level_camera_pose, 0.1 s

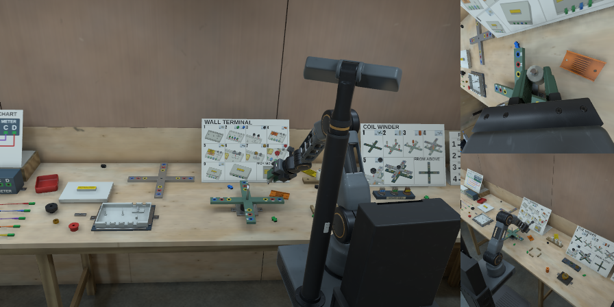R 216 859 1499, -52 70 49, 85 47 24, 24. Base. Camera 978, 2 45 89, 100 -4 0
R554715625448570549585547524024 B500500500

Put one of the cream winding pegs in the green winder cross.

R551715624445567550583540538014
